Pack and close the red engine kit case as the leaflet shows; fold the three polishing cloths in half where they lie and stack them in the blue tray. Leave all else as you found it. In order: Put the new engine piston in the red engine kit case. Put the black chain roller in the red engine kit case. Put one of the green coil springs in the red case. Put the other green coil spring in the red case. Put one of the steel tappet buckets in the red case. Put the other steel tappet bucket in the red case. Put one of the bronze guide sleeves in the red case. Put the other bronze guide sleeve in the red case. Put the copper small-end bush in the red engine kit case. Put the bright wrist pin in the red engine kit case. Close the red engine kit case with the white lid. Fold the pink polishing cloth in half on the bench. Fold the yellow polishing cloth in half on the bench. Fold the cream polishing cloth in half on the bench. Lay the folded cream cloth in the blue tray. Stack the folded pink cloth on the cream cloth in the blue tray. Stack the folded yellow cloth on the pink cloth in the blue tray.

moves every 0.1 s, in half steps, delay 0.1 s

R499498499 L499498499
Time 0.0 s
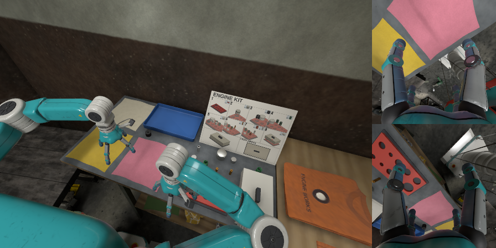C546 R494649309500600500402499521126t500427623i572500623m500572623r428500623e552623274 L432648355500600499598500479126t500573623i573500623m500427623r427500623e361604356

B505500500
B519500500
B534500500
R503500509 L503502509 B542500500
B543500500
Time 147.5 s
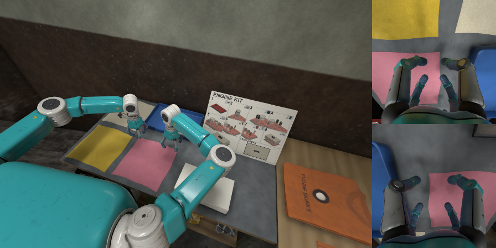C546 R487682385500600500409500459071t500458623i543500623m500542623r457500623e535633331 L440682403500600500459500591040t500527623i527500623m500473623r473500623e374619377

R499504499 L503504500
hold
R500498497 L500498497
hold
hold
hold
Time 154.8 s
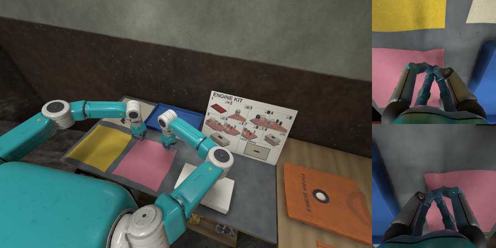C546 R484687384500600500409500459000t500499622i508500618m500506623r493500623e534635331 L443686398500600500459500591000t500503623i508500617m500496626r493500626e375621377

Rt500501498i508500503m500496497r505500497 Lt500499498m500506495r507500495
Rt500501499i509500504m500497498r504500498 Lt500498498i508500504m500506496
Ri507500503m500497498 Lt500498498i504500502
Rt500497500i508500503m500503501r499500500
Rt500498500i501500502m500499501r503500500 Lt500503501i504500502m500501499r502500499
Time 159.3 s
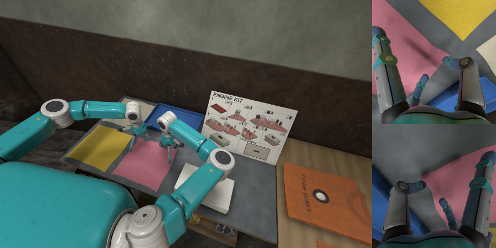C546 R484687384501600507400501498039t500472623i594500611m500524622r406500611e535637329 L444687399502600506408499539039t500529622i595500610m500476622r406500610e375620377

R499498499503516500500t500499501i502500498r497500497 L500496500501474499500t500501501i503500497r497500497
R499496499503516500500i502500498r497500497 L500496500501474499500i503500497r497500497
R499498499503514500500i502500498r497500497 L500496500503474497500i504500497r497500497
R500500500503512500500i502500498r497500497 L501498499503476497500i503500497
R500504500 L500498500501476499500r498500498
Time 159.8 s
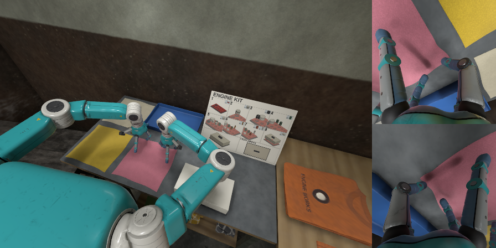C546 R483687384501600509401500512041t500472623i590500614m500527623r408500612e535638329 L445687399501600508401500516041t500528623i592500612m500473623r408500612e376620377

R500506500500502500500i504500497 L501500499501476499500i503500497r498500498
R499506499 L501504499501482499500i502500498r498500498
R499506499 L501508499500490500500i504500496r498500498
Ri503500497 L500508500
R501502499i503500497 L500506497
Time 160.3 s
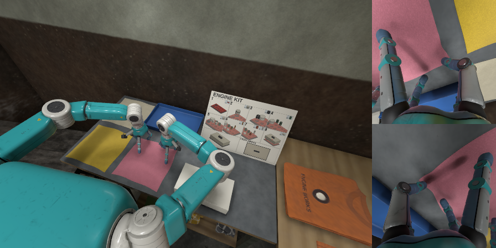C546 R483689385502600509401500514042t500472623i593500611m500527623r408500612e535639329 L445688400500600509400500500042t500528623i592500612m500473623r410500614e377621376

Ri503500497 L500504497r496500497
Ri502500498
hold
L499498499r497500497
Ri502500498 Lr497500497
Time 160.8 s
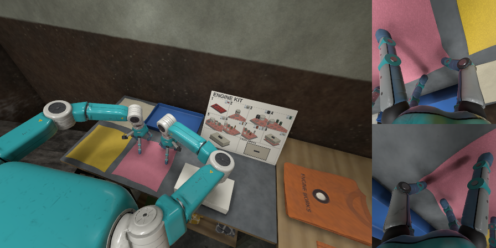C546 R484690385502600509401500514042t500472623i592500612m500527623r408500612e535639329 L445689399500600509400500500042t500528623i592500612m500473623r407500611e377621376

R499498499i502500498 Lr497500497
Ri502500498 Lr498500498
Ri502500498
hold
L500498497r498500498
R499500499497500500500i504500497 L500500497499502499500r498500498
R499502499496500501500 L500504497497504500500r498500498
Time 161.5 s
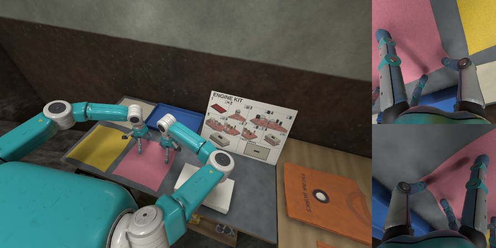C546 R483690385502600508401500514042t500472623i590500614m500527623r408500612e535639329 L445690399500600508400500501042t500528623i592500612m500473623r409500613e377622376

R500504500496500501500 L500504497496504501500
R500506500496500501500i503500497 L500504497494506500500
R500506500494500500500i503500497 L500504497494506500500r496500497
R499504499i503500497r497500498 L499504499
R500502500i502500498 L500504497
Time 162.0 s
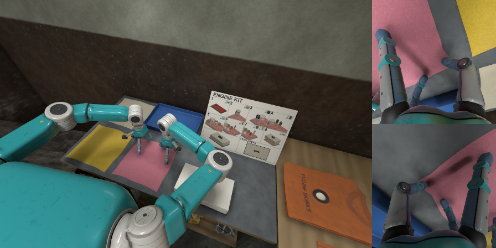C546 R483692385501600504401500514042t500472623i593500612m500527623r408500612e533640330 L445692399500600504400500505042t500528623i592500612m500473623r408500613e377623376

R500502500 L499502499r497500497
R500502500 L499502499r497500497
R500502500i502500498r497500497 Lr497500497
Ri502500498r496500496 L500500500r498500498
R501500499r495500495
Rm500501500r494500495
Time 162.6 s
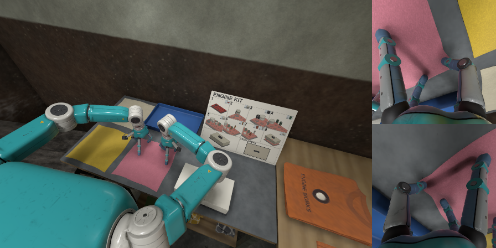C546 R483693385501600504401500514042t500472623i590500613m500527623r407500611e533640330 L445693399500600504400500505042t500528623i592500612m500473623r408500612e377624376

R500500500r496500496 Lr498500498
Ri504500497r496500496 L499500499m500499500r498500498
Rr495500496 Lr498500498
Rr497500497
Ri503500497r497500497
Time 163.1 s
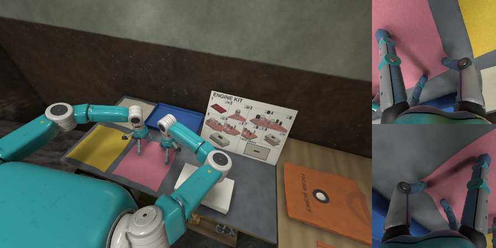C546 R483693385501600504401500514042t500472623i592500612m500527623r403500607e533640330 L445693399500600504400500505042t500528623i592500612m500472623r410500614e377624376

Ri503500497m500501501r497500497 Lr496500497
Ri503500497r499500499
Ri502500498r501500501 Lt500500501
Rt500505500i504500497m500496500 L501500499t500496500m500504500r495500496
R497500500r501500502 L504500499500502500500
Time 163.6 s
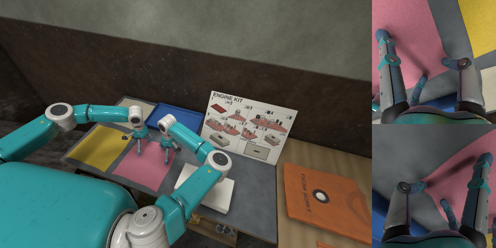C546 R483693385501600504401500514041t500473623i593500612m500527623r403500607e533640330 L445693399500600504400500505042t500527623i592500612m500472623r406500611e377624376

R494500500t500505500m500495500 L506500497t500495500m500505500
R493500499t500505500m500495500 L507500496t500494500m500505500
R492500500t500505500m500495500 L509500494m500505500
R492500500t500506500m500495500 L510502496500502500500t500499499m500505500
R490500498t500506499m500495500 L511502494m500505500
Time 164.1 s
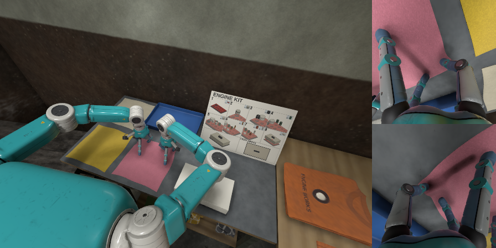C546 R482693385501600504401501515029t500479624i595500610m500521623r403500608e532641331 L446693399500600504400499506033t500525624i592500612m500479623r405500610e379624375

R490502498t500507499m500495500 L511502494499502499500m500505500
R489502500t500501499m500495500 L510500496m500505500
R489502500m500495500 L510500493t500499499m500505500
R490502498m500495500 L510500493500502500500m500505500
R490500498m500495500 L510500493t500499500m500504500
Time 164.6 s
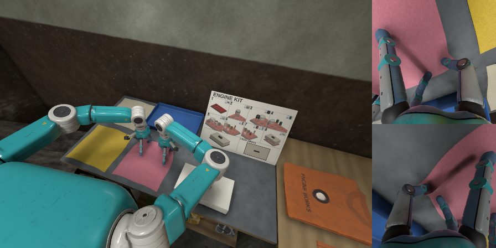C546 R480693385502600504401501515022t500479624i595500610m500514623r404500608e531641332 L448693398500600504400499507027t500527623i592500612m500487623r405500610e381625374

R489500497m500495500 L509500494499502499500t500499500m500504500
R487500498t500501500m500495500 L509500494m500504501
R490500498m500496500 L509500494500502497500t500499500m500504501
Rm500496500 L509500494m500505500
Rm500496501 Lm500505500
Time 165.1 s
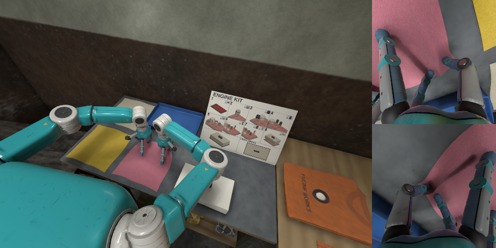C546 R478693385501600504401501515015t500479624i595500610m500508623r404500608e530641333 L450693398500600504400500509024t500530624i592500612m500492623r405500610e382625373

Rm500495500 Lm500506501
Rm500493502 Lt500497499m500507502
Rm500493501 Lm500507500
Rt500504499m500493498 Lt500494498m500507495r499500499
Rt500509497i499500500m500489491r503500503 L500506497499500501500t500490497i501500499m500513491r501500501
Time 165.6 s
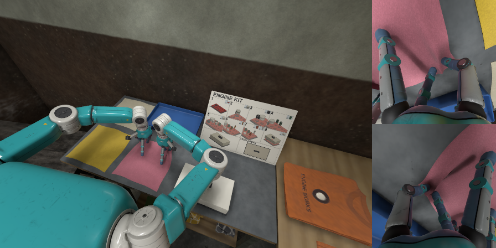C546 R477692385501600504401500514008t500481623i595500610m500502626r404500608e530641333 L450692398501600504400501509014t500527623i592500612m500499626r405500610e383625373

Rt500513494i497500503m500483486r505500504 Lt500487495i498500501m500518486r504500504
Rt500511495i494500505m500484489r505500504 Li496500503m500514490r507500505
Ri494500504r505500504 Li496500503m500511493r507500505
Ri495500504m500485491r505500504 Li497500502m500511494r505500504
Ri496500503r505500504 Lr506500504
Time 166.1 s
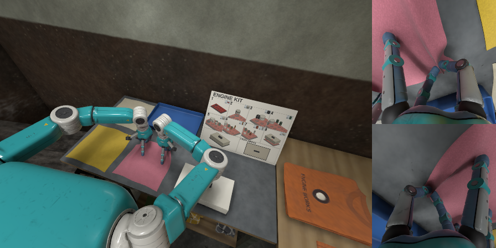C546 R478693385501600504401500514000t500485622i587500616m500498623r410500614e530641333 L450693398500600504400500509001t500521621i585500617m500506621r412500615e383625373

Ri495500503r506500504 L500498497
R499498499i497500502r506500504 Lt500492497i501500499
R500496497 L497496497500502500500r504500502
R500492497499500501500i498500501r505500503 L497490497r504500502
R499486496i498500501 L499486496500502500500m500511493r504500502
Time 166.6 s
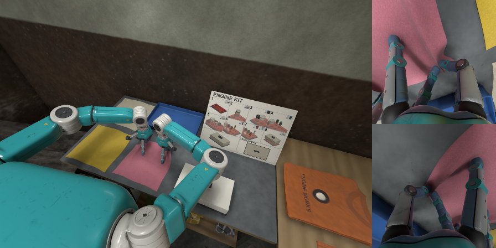C546 R478692385501600504401500514000t500485622i584500618m500498623r417500619e530641333 L450692397500600504400500510001t500521622i581500620m500507621r419500619e383625373

R497480494 L497480494500504500500t500492497r504500502
R497476491499500499500i498500501r502500501 L497476491497506500500r504500502
R496474490497500500500i498500501 L495474486497506500500
R495472486i497500501 L493474484499506501500m500512493
R495472483r502500501 L493472482499508501500t500491496r502500501
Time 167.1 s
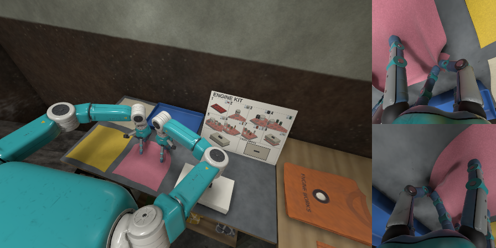C546 R477687383500600502401500514000t500485622i580500620m500498623r420500620e531638333 L449687395500600502401500515001t500522622i581500620m500507622r423500622e381621374

R495474483497500500500i497500501 L493474482497508500500
R495478486i496500502 L492478483497506500500r501500500
R496482487 L495482486499504501500t500489496m500512492
R497486489 L497486489500504500500
R497488491 L497490491
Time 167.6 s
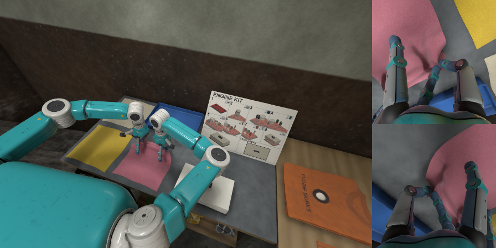C546 R476682380500600501401500514000t500485622i576500622m500498623r422500621e531636333 L448682391500600500402500520001t500522623i581500620m500507622r425500622e378618375

L496492496m500513491
Lt500489495
R500496497 L500496497
hold
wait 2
R500496497 L499496496500502500500
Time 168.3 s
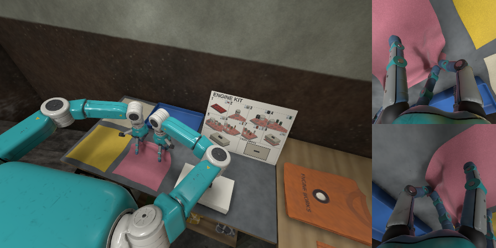C546 R475681379500600501401500514000t500485622i575500622m500498623r422500621e531636333 L448681390501600500402500521001t500521623i581500620m500507622r425500622e377617376

R499494496 L497494494
R497492491 L496492493500502500500
R496490487 L494490489500504500500
R493484482 L493486482500506500500
R492480477 L492482477500506500500
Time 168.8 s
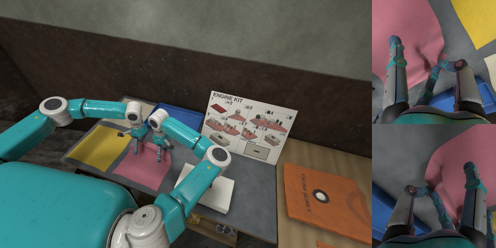C546 R475679377500600501401500514000t500485622i575500622m500498623r422500621e532635333 L447679388501600500403501524001t500521623i581500620m500507622r425500622e376616376

R490476473 L489478472500508500500
R489474469 L488474467499510501500
R486472466e506478497 L488472464499510501500
R488472464e509464497 L486472463500510500500
R486472466 L486472463501512501500
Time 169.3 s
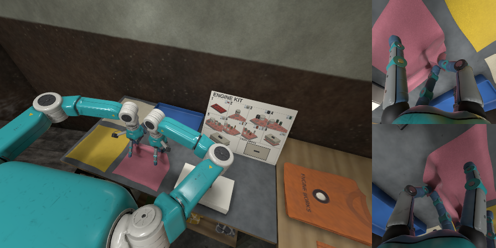C546 R472673369500600501401500514000t500485622i575500622m500498623r422500621e534630332 L444673380501600500405500532001t500521623i581500620m500507622r425500622e372611377

R488474467 L488476467501510501500
R490476473e500482500 L490478473500508500500
R492480477e500478500 L490482476500508500500
R493486482e500478500 L493486482500506500500
R496490487e500480500 L496490487
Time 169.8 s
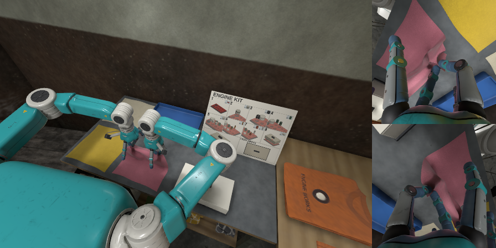C546 R469668362500600501401500514000t500485622i575500622m500498623r422500621e534625332 L441669373500600501408500540001t500521623i581500620m500507622r425500622e369608378

R497492491 L497492491500502500500
R497494494 L497494494
L499496496
hold
hold
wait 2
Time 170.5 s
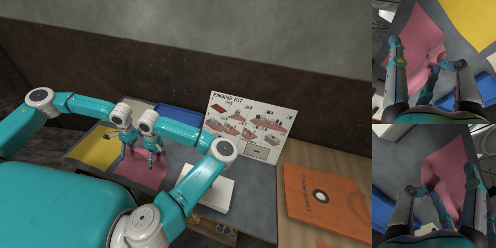C546 R469667361500600501401500514000t500485622i575500622m500498623r422500621e534623332 L440668372500600501409500541001t500521623i581500620m500507622r425500622e369607378

hold
R499498496
R499500496 L499500496
R497504491 L497504491
R496508487 L494508489
R493514484500498500500e500498500 L495512486
R490516481500496500500e499438499 L495516483
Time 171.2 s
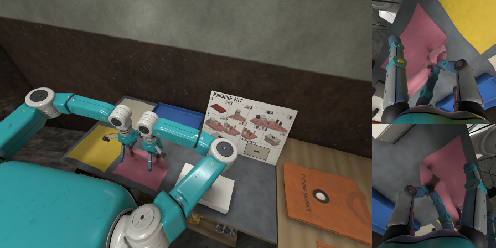C546 R468670359500600501401500514000t500485622i575500622m500498623r422500621e535624332 L440670370500600501409500541001t500521623i581500620m500507622r425500622e369608378

R489516480500496500500e492370494 L493518482
R492514483e477352491 L493514482
R495514483e462372492 L493516482e500502503
R493520479e445382495 L495520477499502501500e509456492
R489524474501498501500e419380498 L492524474500502500500e522410473
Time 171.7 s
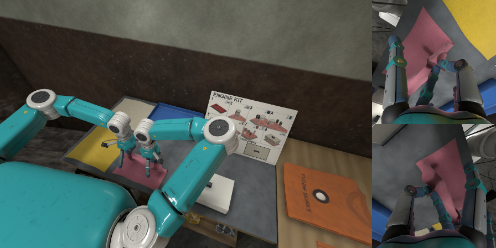C546 R465675354500600500401500512000t500485622i575500622m500498623r422500621e527590330 L438676365500600500409500541000t500521623i581500620m500507622r425500622e369606377

R489526472e400388500 L489524474e527406465
R490526473e390408502 L489524474e532428464
R492526477500498500500e391434503 L490524479e532446466
R492522480e402456503 L492522480e529462469
R493516482e421472502 L495516483e524472476
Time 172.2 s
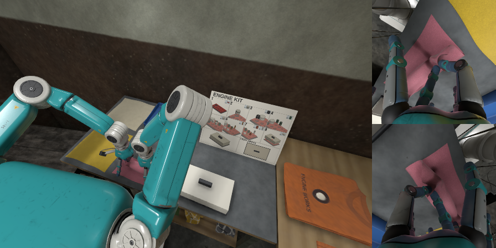C546 R463683347500600500400500510000t500485622i575500622m500498623r422500621e499568331 L435683358500600500409500541000t500521623i581500620m500507622r425500622e377588368

R495512486e442484501 L496510487e519482482
R497508491500498500500e462492501 L497506491e513488487
R499504496 L497504494e510492490
L499500496e509492492
R499498496 Le507490490
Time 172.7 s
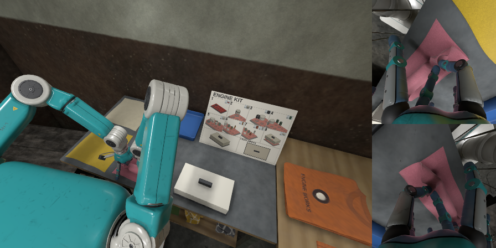C546 R463685345500600500400500509000t500485622i575500622m500498623r422500621e490565331 L435685357500600500409500541000t500521623i581500620m500507622r425500622e381584364

hold
hold
hold
R500496500 L500496500e504496496
R501494501 L501494501e506490492
R503492506 L501492504e504488490
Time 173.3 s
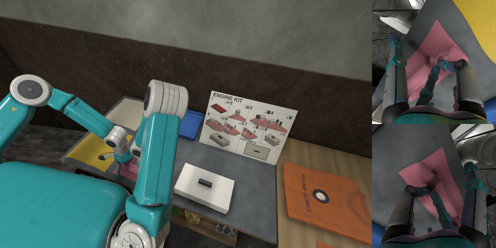C546 R462685345500600500400500509000t500485622i575500622m500498623r422500621e490565331 L435685357500600500409500541000t500521623i581500620m500507622r425500622e382582363

R504488510 L503488509e501492493
R505482514 L506482511e496494499
R508478517 L505478517e491496503
R508476520 L508476520
R508476523 L508474523
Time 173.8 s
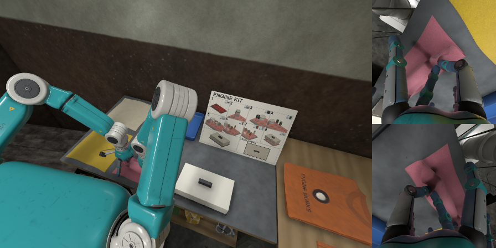C546 R464681349500600500400500509000t500485622i575500622m500498623r422500621e497565329 L436681360500600500409500541000t500521623i581500620m500507622r425500622e381581362

R510474524 L510472524
R508472523 L510474524
R510472524 L508472523
R510472524 L508472523
R510472524 L510474524
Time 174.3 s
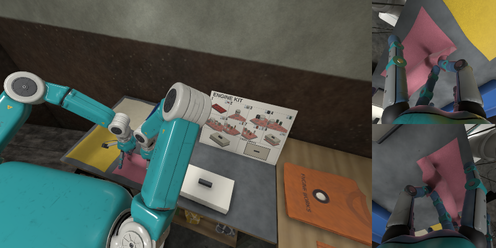C546 R467675356500600500400500509000t500485622i575500622m500498623r422500621e504565327 L439675367500600500409500541000t500521623i581500620m500507622r425500622e379580364

R511476526 L510476527
R511482528 L511482528
R511490531 L512490530
R511498528 L511498526
R511502523 L508502523
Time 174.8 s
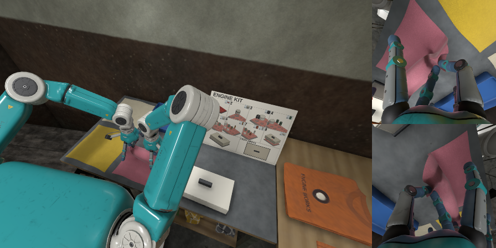C546 R470671364501600500400501509000t500485622i575500622m500498623r422500621e508568327 L442671375500600500409500541000t500521623i581500620m500507622r425500622e379583365

R508502517 L507504518
R506502511 L504502513
R501502507 L503500506
R500500503 L501498501
L500498500
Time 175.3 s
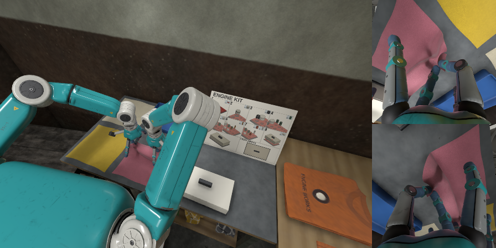C546 R471672368501600500400500509000t500485622i575500622m500498623r422500621e508570328 L443672379500600500409500541000t500521623i581500620m500507622r425500622e380586366

hold
hold
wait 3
L499498496
R499498496 L497498494
R497498491 L497498491
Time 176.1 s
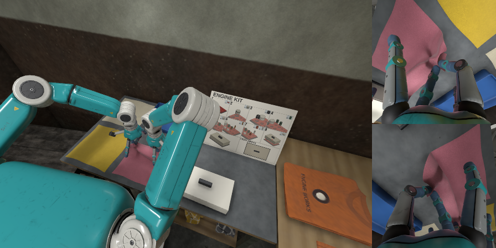C546 R471672368501600500400500509000t500485622i575500622m500498623r422500621e508569328 L443672379500600500409500541000t500521623i582500620m500507622r425500622e380585366

R495500486 L496500487
R493502482 L495502483
R492506480 L490506479
R492510477 L490510476
R490516476 L490516476
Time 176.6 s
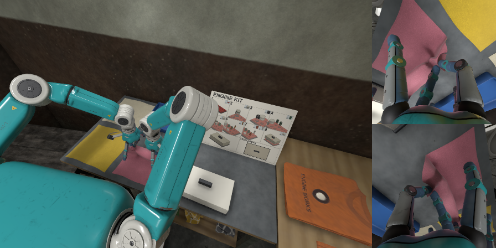C546 R470674364501600500400501509000t500485622i575500622m500498623r422500621e507568328 L441674374500600500409500541000t500521623i582500620m500507622r425500622e379584365

R490518473 L492518474
R490520476 L492520474
R490520476 L490520476
R490522476 L490522476
R490520476 L490520476
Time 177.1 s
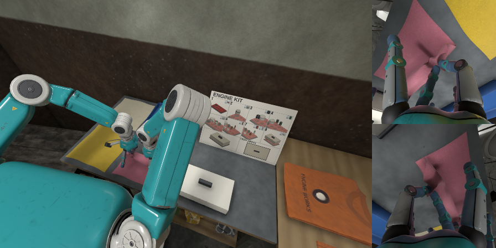C546 R467680357500600500400500509000t500485622i575500622m500498623r422500621e502568330 L439680368500600500409500541000t500521623i582500619m500507622r425500622e381584364

R492518477 L492518477
R492516480 L493516479
R495514483 L493514482
R496510487 L495510486
R496506490 L496506490
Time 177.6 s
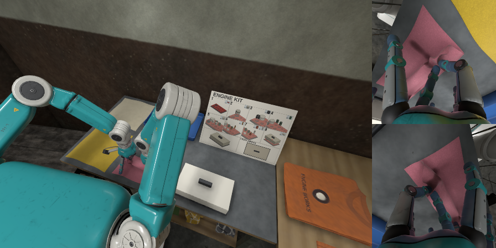C546 R465685352500600500400500509000t500485622i575500622m500498623r422500621e496568332 L437685363500600500409500541000t500521623i582500619m500507622r425500622e382584363

L499502493
R499500496 L499500496
hold
hold
hold
R501498496t500507496i502500499m500489493r499500499 L496498499t500491496i504500498m500509494r498500499
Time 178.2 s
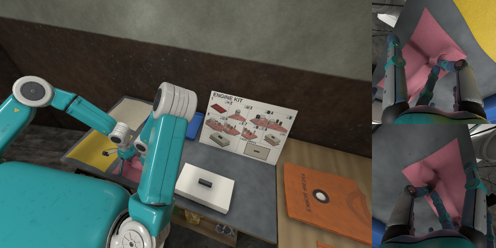C546 R465686352500600500400500509000t500485622i575500622m500498623r422500621e495568333 L437686362500600500409500541000t500521623i582500619m500507622r425500622e383584363

R504498496t500500499i510500494m500505499r492500495 L493498499t500497498m500492501r490500495
R506496494t500491501i512500494m500523501r489500493 L492498500t500504500i508500494m500472503r486500492
R506496494t500487501i518500488m500529500r489500493 L492496500t500507501i511500491m500466501r484500490
R506498494i513500491m500527501r489500492 L490496498i510500492m500469500r487500491
R506498494i508500493m500516500r491500493 L490498498i507500494m500482499
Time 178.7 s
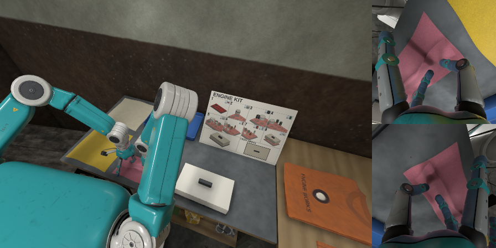C546 R466686351500600500400500509034t500474623i591500613m500521623r410500614e496568332 L435686362500600500409500541032t500526623i593500612m500480623r408500612e381583363

R504498493t500498500i506500495m500507500 L492498500r495500496
R504498493i503500497 L492496500
R506498494i503500497 L492496500
R506496494 L492498500
R506496494 L492498500
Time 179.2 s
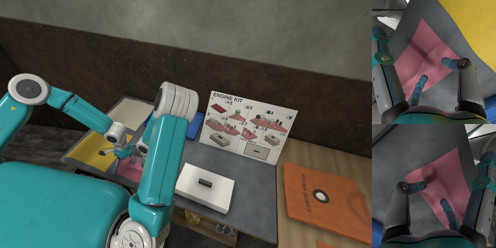C546 R468686349500600500400500509042t500472623i595500609m500528623r404500609e496567331 L432686363500600500409500541042t500528623i596500609m500472623r404500609e380582364

R506498494 L490498498
hold
hold
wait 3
Rt500495500m500505500 Lt500505500m500495501
L500498500
